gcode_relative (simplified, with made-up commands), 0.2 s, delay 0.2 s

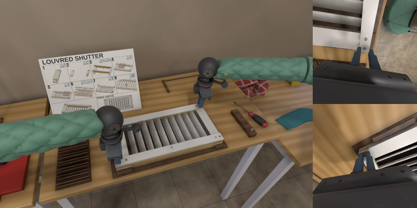R 740 -217 61, 0 0 -100, -97 24 0, 10. L 549 215 82, 0 0 -100, -99 11 0, 23. Base. Camera 139 193 736, 68 -21 -70, -29 -96 1

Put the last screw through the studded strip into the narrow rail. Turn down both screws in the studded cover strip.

T1 G91 G1 X-0.1 Y0.3 Z0.0 A0.0 B0.0 C0.3 S25.0
